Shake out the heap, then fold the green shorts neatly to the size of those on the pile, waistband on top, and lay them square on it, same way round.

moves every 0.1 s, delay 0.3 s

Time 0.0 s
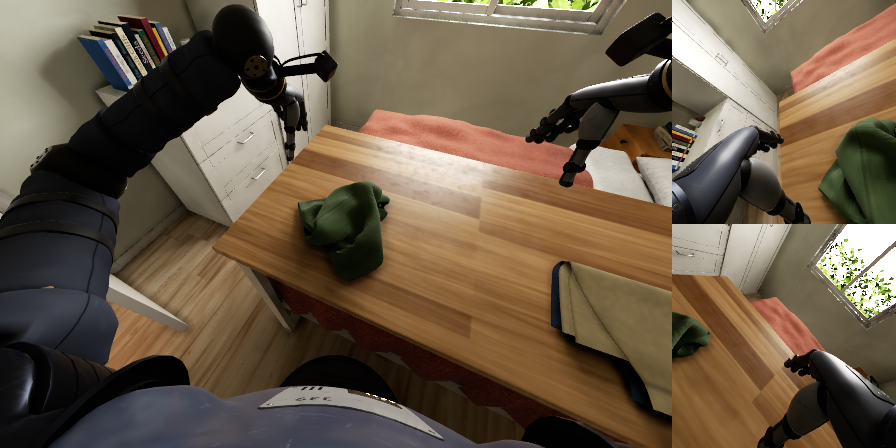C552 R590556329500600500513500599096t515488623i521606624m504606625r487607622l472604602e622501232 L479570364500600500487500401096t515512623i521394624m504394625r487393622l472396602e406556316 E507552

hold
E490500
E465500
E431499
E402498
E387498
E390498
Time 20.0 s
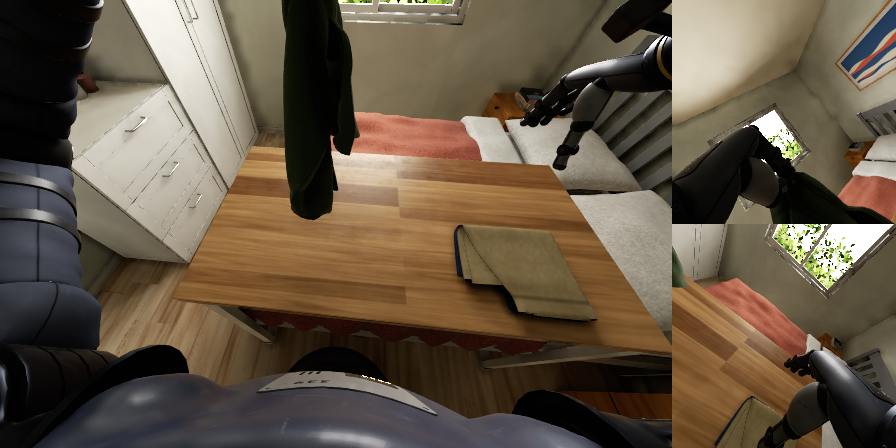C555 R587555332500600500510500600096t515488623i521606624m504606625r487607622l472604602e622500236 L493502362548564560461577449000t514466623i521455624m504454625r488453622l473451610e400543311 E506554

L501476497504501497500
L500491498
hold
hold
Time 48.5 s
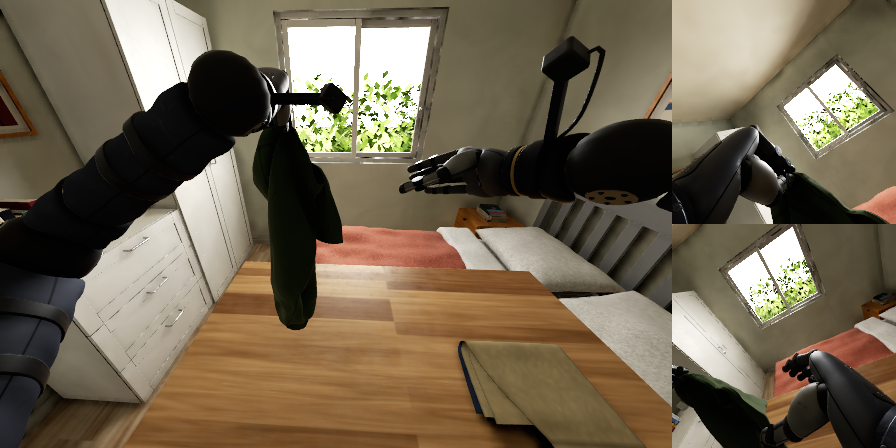C529 R533529343416541536540500592083t515498625i521595625m504596625r488597622l473595607e624517250 L476509368496562578503578438000t514464622i521454624m504453626r488453622l473452610e410542308 E503529

hold
hold
hold
hold
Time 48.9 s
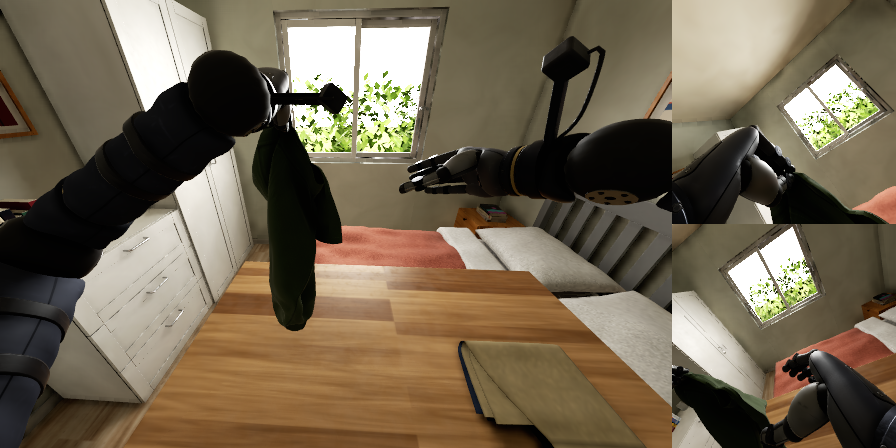C529 R533529343416541536540500592083t515498625i521595625m504596625r488597622l473595607e624517250 L476509368496562578503578438000t514464622i521454624m504453626r488453622l473452610e410542308 E503529

R486502501501503502500t500506500i500493500m500493500r500493500l500492502e496500514
R473504503503506505500t500510500i500488500m500488500r500488500l500487502e490499526
R467505504503507506500t500510500i500488500m500488500r500488500l499488501e486500533
R467505504503506506500t500509500i500489500m500488500r500488500e483500534
R468505503504506506500t500509500i500495500m500495500r500495500e480502537
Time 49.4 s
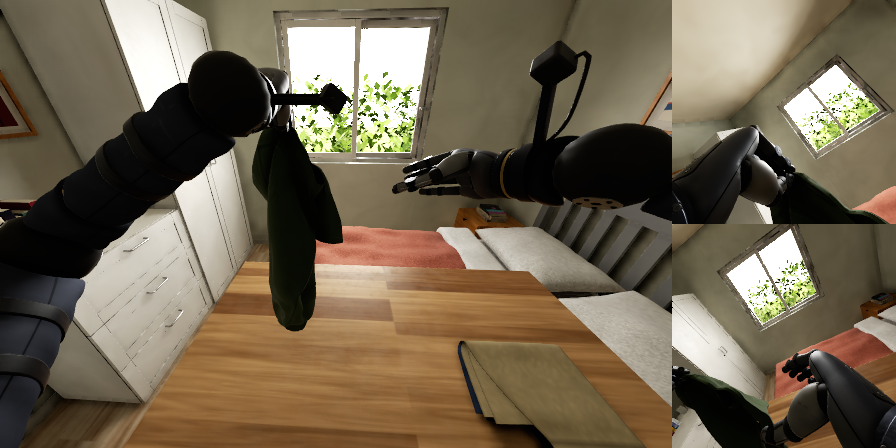C529 R529530343417539539542500591076t515501625i521591625m504592625r488592622l473589609e623517253 L476509368496562578503579438000t514464622i521454624m504453626r488453622l473452610e410542308 E503529

R468504502504506506500t500503500i500499500m500499500r500496500e478507540
R468504502503507506500t500508499i500494499m500497499r500498500e474509541
R470504503503506506500t500501500i500498500m500498500e473515541
R481502502502504504500t500506499i500496500m500497500e483514528
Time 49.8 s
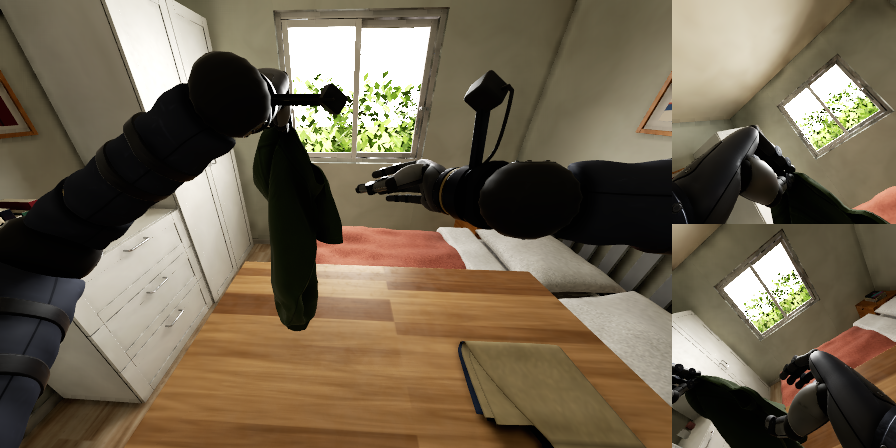C529 R515532345418529549551499586052t515513625i521580625m504580626r488580622l472580609e616517268 L476509368496562578503578438000t514464622i521454624m504453626r488453622l473452610e410542308 E503529

Rt499500500i500501500m500499500
R501500498t499500500i500501500
Rt500498500
Rm500501500
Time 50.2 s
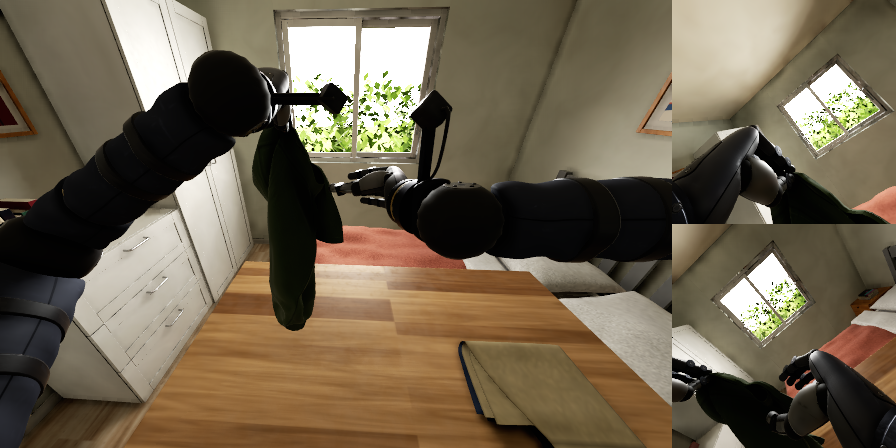C529 R505533346420522556557500582045t515517624i521576625m504578625r488578622l472580609e607522283 L476509368496562578503578438000t514464622i521454624m504453626r488453622l473452610e411541307 E503529

L499499500
hold
hold
R500499499
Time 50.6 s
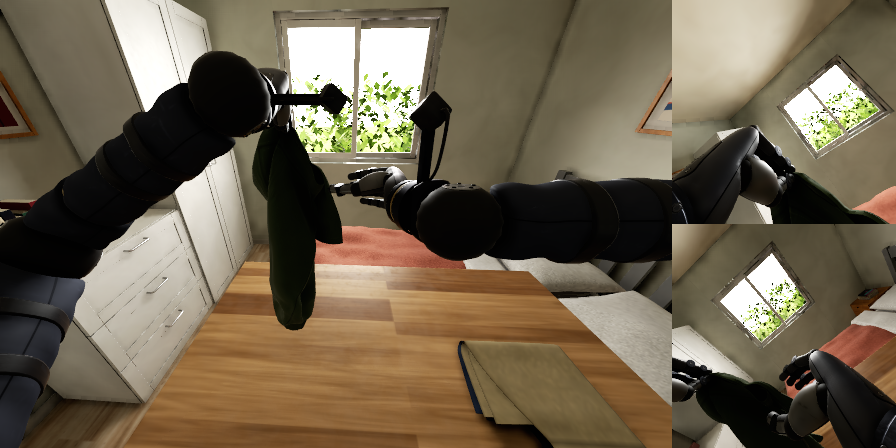C529 R505533346420522556557500582047t515516624i521577625m504578625r488578622l472580609e606523284 L476509368496562578503579438000t514464622i521454624m504453626r488453622l473452610e410542308 E503529

hold
hold
hold
hold
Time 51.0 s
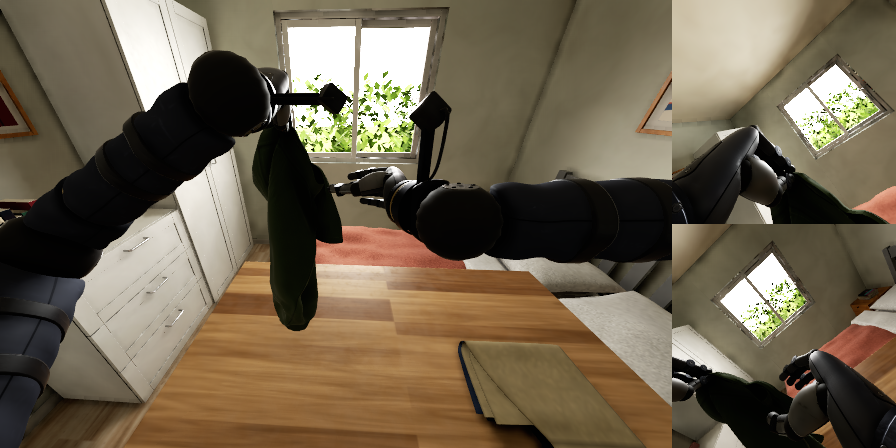C529 R505533346420522556557500582047t515516624i521577625m504578625r488578622l472580609e606523284 L476509368496562578503579438000t514464622i521454624m504453626r488453622l473452610e410542308 E503529

hold
hold
hold
hold
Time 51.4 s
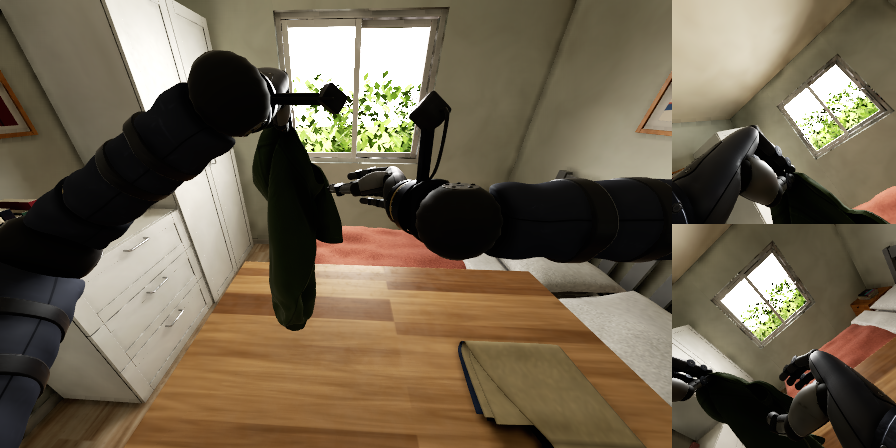C529 R505533346420522556557500582047t515516624i521577625m504578625r488578622l472580609e606523284 L476509368496562578503578438000t514464622i521454624m504453626r488453622l473452610e410542307 E503529

hold
hold
hold
hold
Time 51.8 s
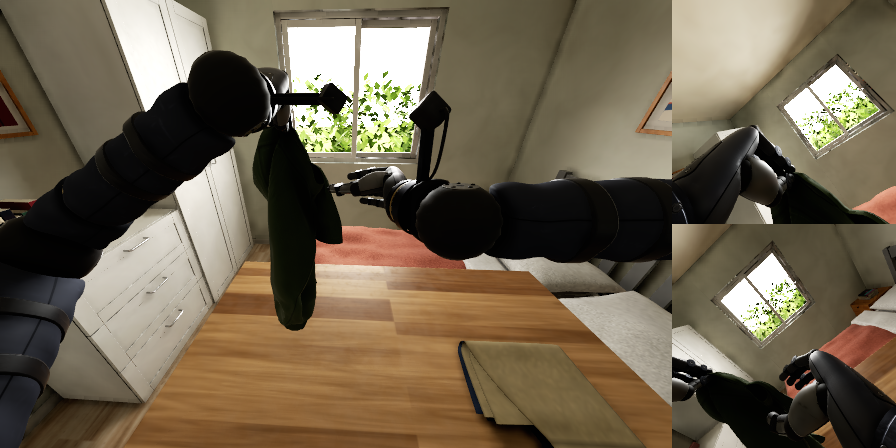C529 R505533346420522556557500582047t515516624i521577625m504578625r488578622l472580609e606523284 L476509368496562578503578438000t514464622i521454624m504453626r488453622l473452610e410542308 E503529

hold
hold
hold
hold
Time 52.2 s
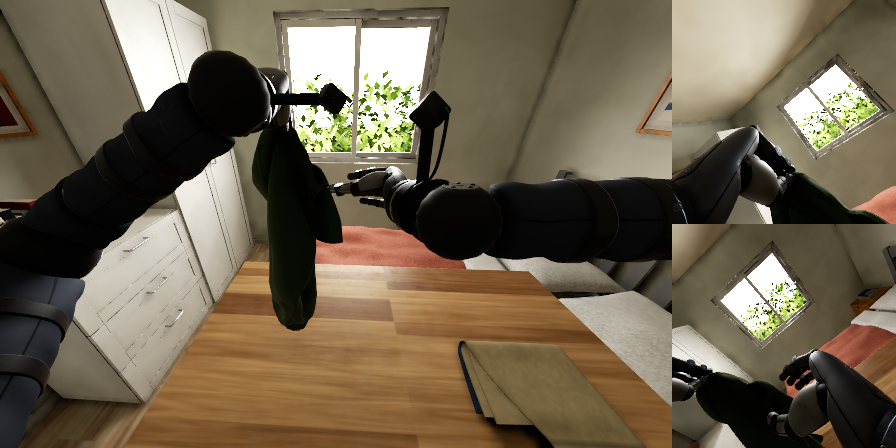C529 R505533346420522556557500582047t515516624i521577625m504578625r488578622l472580609e606523284 L476509368496562578503578438000t514464622i521454624m504453626r488453622l473452610e410542308 E503529

hold
hold
hold
hold
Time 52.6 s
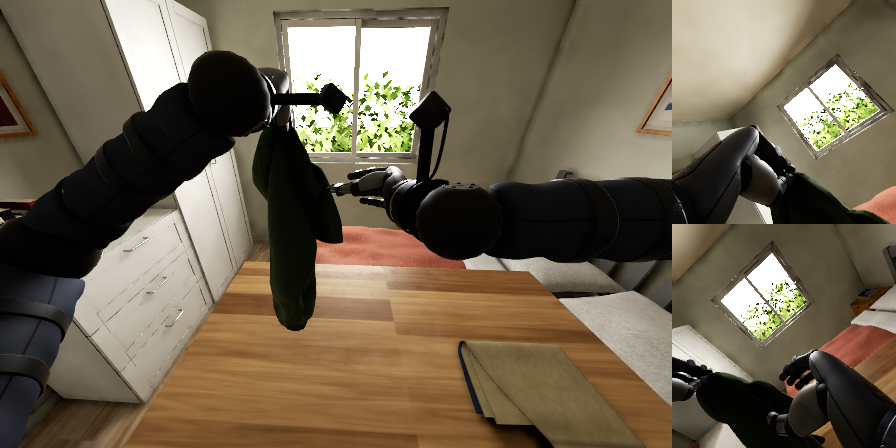C529 R505533346420522556557500582047t515516624i521577625m504578625r488578622l472580609e606523284 L476509368496562578503578438000t514464622i521454624m504453626r488453622l473452610e410542308 E503529

hold
hold
hold
hold
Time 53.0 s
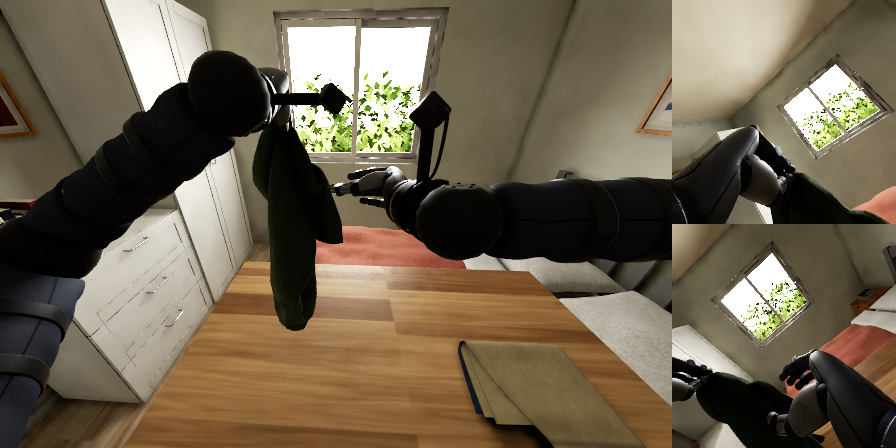C529 R505533346420522556557500582047t515516624i521577625m504578625r488578622l472580609e606523284 L476509368496562578503578438000t514464622i521454624m504453626r488453622l473452610e410542308 E503529

hold
hold
hold
hold
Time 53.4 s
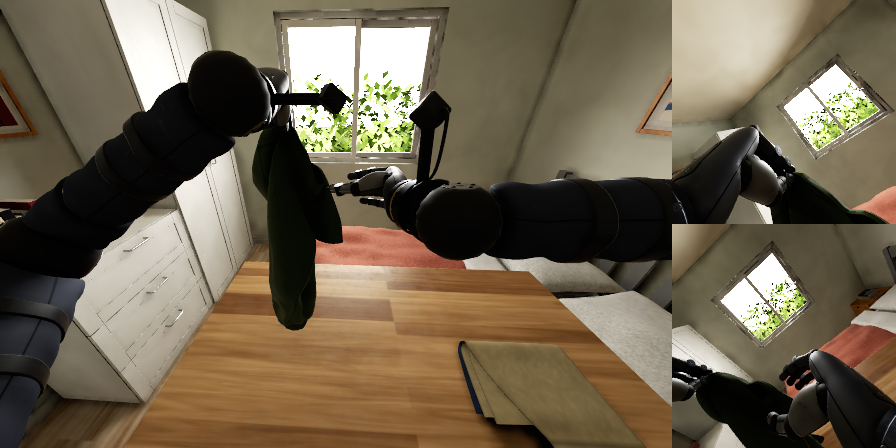C529 R505533346420522556557500582047t515516624i521577625m504578625r488578622l472580609e606523284 L476509368496562578503578438000t514464622i521454624m504453626r488453622l473452610e410542308 E503529

Re502514508
Re502528515
Re501532516
Re499532515
Re497532515
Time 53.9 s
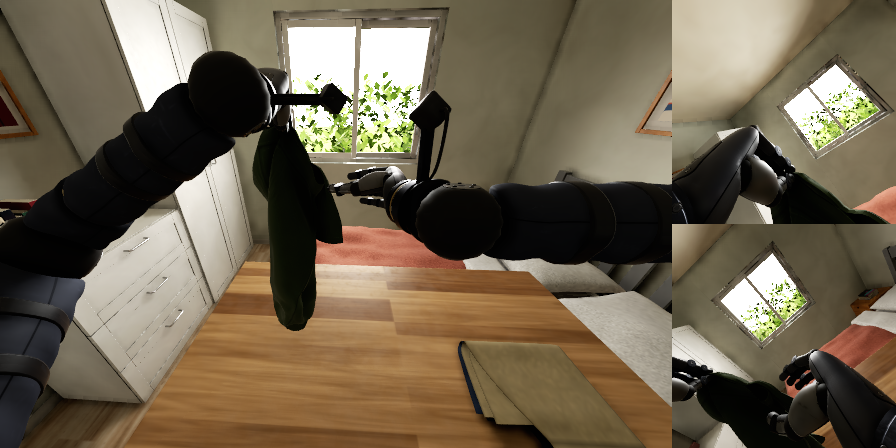C529 R505533346420522556557500582047t515516624i521577625m504578625r488578622l472580609e606525286 L476509368496562578503579438000t514464622i521454624m504453626r488453622l473452610e410542308 E503529

Re494533515
Re493533514
Re491533513
R500501500e490534512
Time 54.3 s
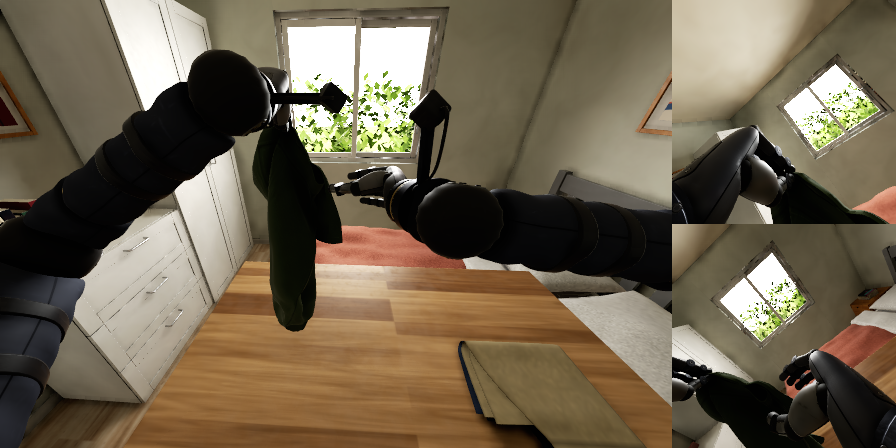C529 R505533346420522556557500582047t515516624i521577625m504578625r488578622l472580609e606539292 L476509368496562578503578438000t514464622i521454624m504453626r488453622l473452610e410542307 E503529

Re491527509
hold
hold
hold
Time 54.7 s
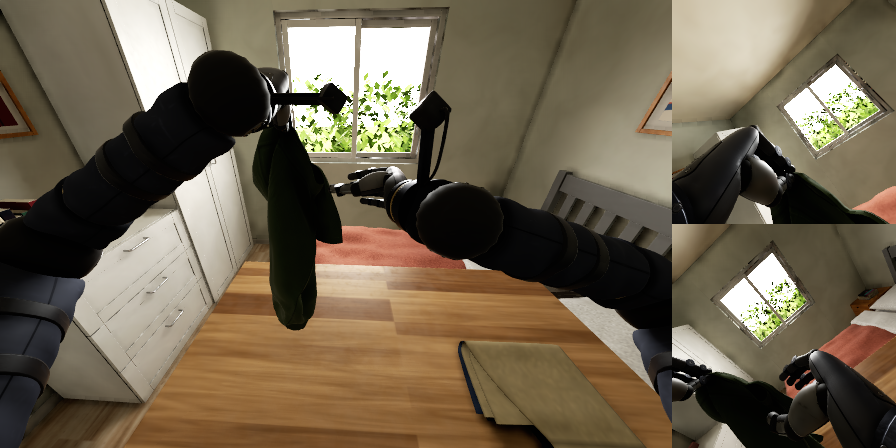C529 R505533346420522556557500582047t515516624i521577625m504578625r488578622l472580609e602553298 L476509368496562578503578438000t514464622i521454624m504453626r488453622l473452610e410542307 E503529

R499501499t500501500i500499500m500499500r500499500l500498500
R496508500t500505500i500496500m500495500r500495500l500495500
R492515500t500501500i500499500m500499500
R490517500t501510499i500495500m500498500
